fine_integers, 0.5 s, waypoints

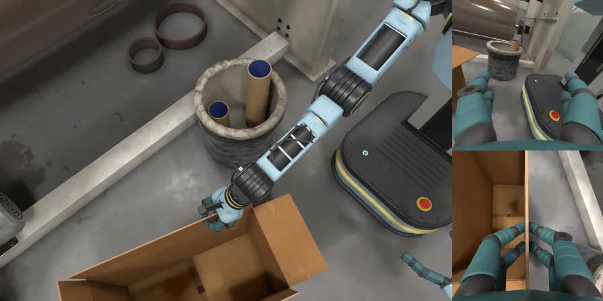R 707 -247 470, 43 -20 -88, -30 -95 7, 0, tips 19 -7 130, 19 6 131, -19 6 130, -19 -8 131. L 344 165 469, -31 -94 -16, -93 26 25, 112, tips 19 66 131, 19 -66 131, -19 -66 131, -19 66 131. Camera 791 -46 1356, -24 -33 -91, -76 65 -4
70693,-24744,46958,28851,-4153,7088,0,1857,-734,13021,1857,626,13061,-1857,617,13050,-1857,-752,13065,34398,16464,46909,12243,-12988,7317,11170,1858,6612,13103,1857,-6615,13101,-1857,-6615,13101,-1857,6615,13100

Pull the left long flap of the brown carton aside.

68034,-25539,47820,28984,-3761,7121,0,1857,1268,11820,1857,-2395,10917,-1857,-2403,10909,-1857,2360,10926,34382,16481,46909,12245,-13001,7321,11170,1858,6612,13103,1857,-6616,13100,-1857,-6616,13100,-1857,6616,13100
